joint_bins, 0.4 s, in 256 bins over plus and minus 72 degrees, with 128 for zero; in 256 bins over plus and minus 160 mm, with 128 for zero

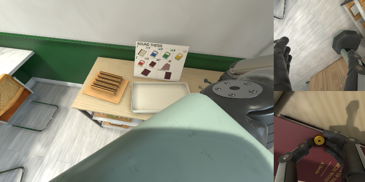R joints 52 100 -111 80 -31 15 146, 161 -724 834, 1 0 -100, 35 -94 0, 28, tips 0 -23 145, 23 16 146, 0 23 147, -23 22 147. L joints 138 11 120 106 38 35 -121, 389 579 1132, 0 0 -100, 0 -100 0, 126, tips 0 76 145, 23 -74 147, 0 -74 147, -23 -74 147. Torso joints 838. Base. Head -32 58. Camera 111 -36 1550, 45 -28 -85, -52 -85 0

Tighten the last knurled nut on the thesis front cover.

128 127 129 125 127 130 58 60 128 130 128 128 125 127 128 128 128 128 128 128 128 128 128 128 128 127 128 255 128 128 128 128 128 128 128 128 128 128 128 128 130 128 128 128 128 128
